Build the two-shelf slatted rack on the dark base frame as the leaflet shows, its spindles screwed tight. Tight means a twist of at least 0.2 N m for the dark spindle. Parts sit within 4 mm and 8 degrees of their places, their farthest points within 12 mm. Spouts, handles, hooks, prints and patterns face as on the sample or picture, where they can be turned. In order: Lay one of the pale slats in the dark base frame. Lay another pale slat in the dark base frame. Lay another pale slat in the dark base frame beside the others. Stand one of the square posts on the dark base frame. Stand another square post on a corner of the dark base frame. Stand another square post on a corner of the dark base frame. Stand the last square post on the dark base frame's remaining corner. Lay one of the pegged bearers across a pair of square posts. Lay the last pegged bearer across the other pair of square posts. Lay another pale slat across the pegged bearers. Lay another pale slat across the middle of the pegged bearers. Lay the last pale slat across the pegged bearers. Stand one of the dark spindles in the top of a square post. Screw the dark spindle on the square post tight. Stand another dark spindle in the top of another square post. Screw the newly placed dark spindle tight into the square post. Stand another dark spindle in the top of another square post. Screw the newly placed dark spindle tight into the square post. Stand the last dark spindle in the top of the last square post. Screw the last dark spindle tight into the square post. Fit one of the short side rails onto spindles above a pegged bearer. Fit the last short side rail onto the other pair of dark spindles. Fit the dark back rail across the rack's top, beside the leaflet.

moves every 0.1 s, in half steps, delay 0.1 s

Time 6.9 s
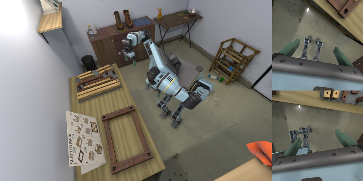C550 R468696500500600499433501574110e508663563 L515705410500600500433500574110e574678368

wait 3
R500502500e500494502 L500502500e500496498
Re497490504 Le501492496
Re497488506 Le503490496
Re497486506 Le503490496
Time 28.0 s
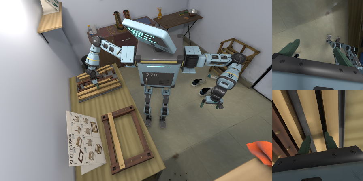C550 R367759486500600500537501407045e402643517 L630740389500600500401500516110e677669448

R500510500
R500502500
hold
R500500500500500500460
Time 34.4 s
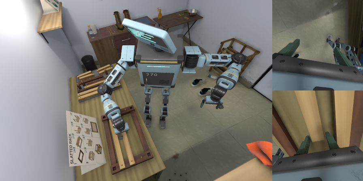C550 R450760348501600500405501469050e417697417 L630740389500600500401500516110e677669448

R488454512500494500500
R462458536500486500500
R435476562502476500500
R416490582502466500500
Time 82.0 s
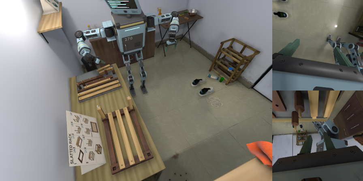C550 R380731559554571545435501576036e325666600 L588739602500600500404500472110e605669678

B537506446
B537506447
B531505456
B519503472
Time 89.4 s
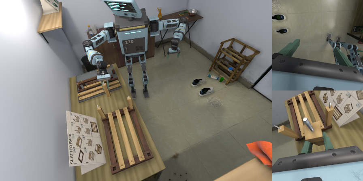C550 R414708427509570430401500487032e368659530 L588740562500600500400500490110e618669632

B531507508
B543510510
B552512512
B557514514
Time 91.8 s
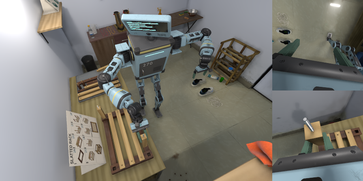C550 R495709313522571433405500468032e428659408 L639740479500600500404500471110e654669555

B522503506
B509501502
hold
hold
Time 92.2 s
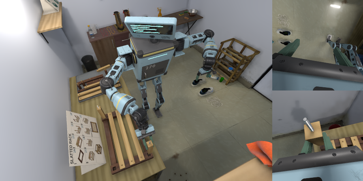C550 R501709305523571433406500467032e434659396 L643740473499600500405500470110e658669548

hold
hold
hold
hold
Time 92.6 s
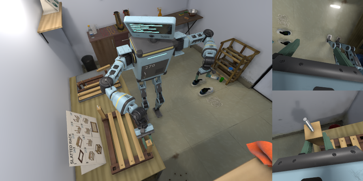C550 R501708305523571433406500467032e434659397 L643740474500600500405500470110e658669548

hold
hold
hold
R498526500
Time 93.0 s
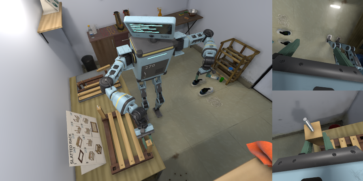C550 R501708306523571433406500467032e434659397 L643740474500600500405500470110e658669548

R496554499
R494576497502502498500
R494576497
R496564497
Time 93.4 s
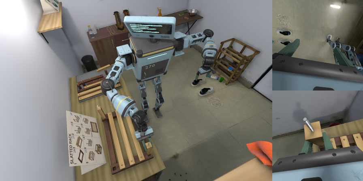C550 R500720305523571434405501467032e435664396 L643740474500600500405500470110e658669548

R498546500e509516497
R500522500
hold
R500500502
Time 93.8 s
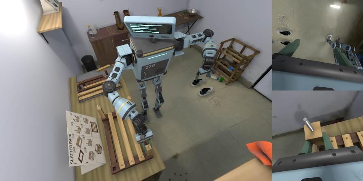C550 R500729305523571434405501467032e436668396 L643740474500600500405500470110e658669548

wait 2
R500502500
R502508502
R502512502
R500514500
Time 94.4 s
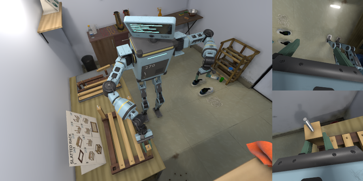C550 R500730305523571434405501467032e436669396 L643740474500600500405500470110e658669548

R498522500502500500500
R495532503506500503500
R495532503
R495528503
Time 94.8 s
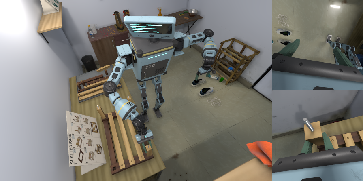C550 R500732305523571433406501467032e437670396 L643740474500600500405500470110e658669548

R495528503
hold
R495530503
R495538503
R495550503508502503500
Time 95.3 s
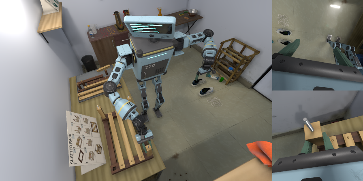C550 R500732305523571433406500467032e437671396 L643740474500600500405500470110e658669548

R495560503
R495568503
R493568505512500504500
R493564505513500506500
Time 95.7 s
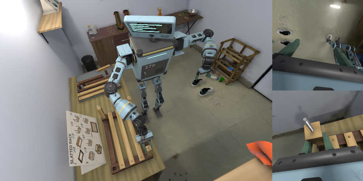C550 R500736305523570433405500468032e438673396 L643740474500600500405500470110e658669548

R493556507
R493554507509502506500
R493544505507502505500
R495532505506500503500
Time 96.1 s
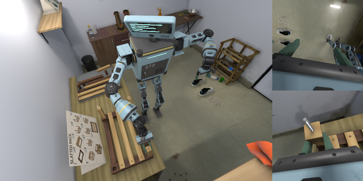C550 R500737305523571434405501468032e438674396 L643740474500600500405500470110e658669548

R497518504504500503500e500496498
R500508502502500502500
R500504502500500502500
hold
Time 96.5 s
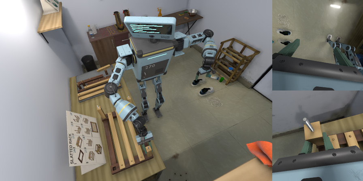C550 R500737305523571434405501468032e437673395 L643740474500600500405500470110e658669548

hold
hold
R500504502500500502515
hold
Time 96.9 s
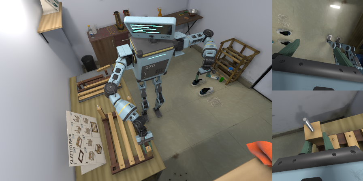C550 R499737305523571434405501468032e437673396 L643739474500600500405500470110e658669548

hold
hold
R500500502
R493484519
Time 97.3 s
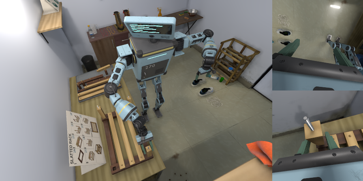C550 R499737305523571434405500468047e437673396 L643739474500600500405500470110e658669548

R486460534
R484428536
R490408527e463452514
R496400514e476448510
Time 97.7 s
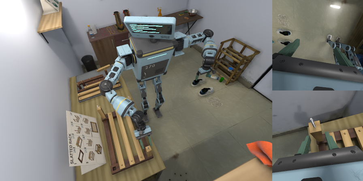C550 R497725312523571433405500468047e430668398 L643739474500600500405500470110e658669548

R499404504e487454508
R500428502
R500444500
R498478500502500500500
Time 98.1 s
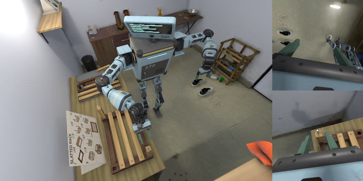C550 R497706313523571434405500468047e426659400 L643739474500600500405500470110e658669548

hold
hold
hold
hold
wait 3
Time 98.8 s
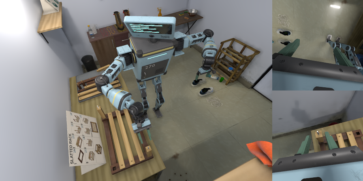C550 R497704313523571434405500468047e426657400 L643739474500600500405500470110e658669548

B500500498
R500502500 B502501493
R500502500 B504503484
B506505475
B508506467
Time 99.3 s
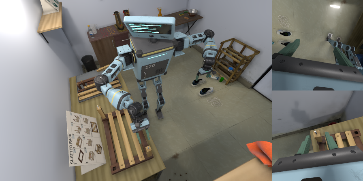C550 R492704313521571433404500471047e424658403 L643739469500600500404500473110e661669541

B510507460
B512508453
B513509446
B515510440
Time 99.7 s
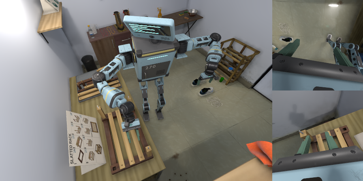C550 R475704314513571431402500481047e418658410 L642739453500600500401500483110e667669524

B517512434
B518512429
B519513424
B519513422
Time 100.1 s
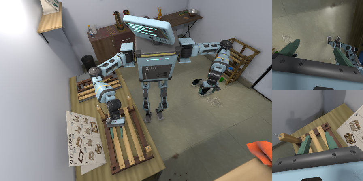C550 R446704321500571430400500501047e408658426 L637740424500600500400500503110e676669489

B520513419
B521513418
B521514417
B520514418
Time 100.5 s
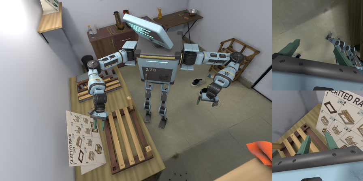C550 R412704337483571432403500525047e401658448 L622740391500600500404500527110e676669445

B520513419
B520513421
B519513424
B518512427
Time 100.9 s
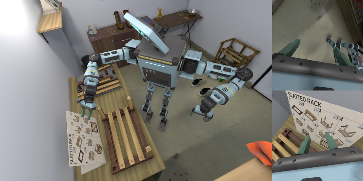C550 R383704361467571438412500548047e399658472 L600740362500600500413500550110e665669401

B517512431
B516511437
B515510443
B513509450
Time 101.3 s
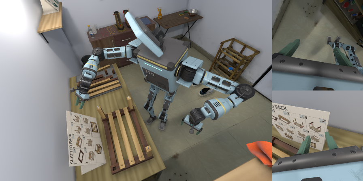C550 R363705387455571447424500565047e403658492 L576740343500600500426500567110e647669367

B511507456
B508506464
B506505472
B505504480
